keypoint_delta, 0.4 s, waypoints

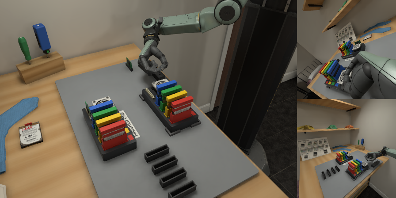R 53 543 801, 59 35 -73, -79 10 -60, 0, tips 23 46 128, 25 63 130, 8 53 80, -13 50 72. Base. Camera 649, 0 65 76, 100 0 0

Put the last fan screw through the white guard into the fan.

R541535505451436447437438455t500503499i501497498m500500500r500499501 B500500500
